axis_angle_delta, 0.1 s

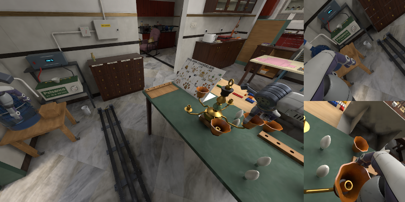R 486 -535 952, 0 4 -100, 30 -95 -4, 80, tips 15 1 124, 24 99 125, 6 93 126, -10 42 56, -22 42 51. L 449 551 1076, 8 4 -100, -86 -50 -9, 96, tips 15 10 124, 24 -101 126, 6 -104 125, -10 -40 66, -22 -39 59. Base. Head 0 40. Camera 135 0 1374, 77 0 -64, 0 -100 0

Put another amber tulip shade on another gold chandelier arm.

right position: 0.0 0.0 0.0; rotation: 0.93 0.29 -0.22 0.1; gripper: 9.0; thumb: 0.1 -0.7 0.0; index: 0.0 0.2 0.0; middle: 0.0 0.6 0.0; ring: 0.0 -0.1 0.4; little: 0.0 -0.1 0.4
left position: 0.0 0.0 0.0; thumb: 0.0 0.0 0.0; index: 0.0 -0.3 -0.1; middle: 0.0 0.0 0.0; ring: 0.0 0.0 0.0; little: 0.0 0.0 0.0
base: 0.0 0.0 0.0
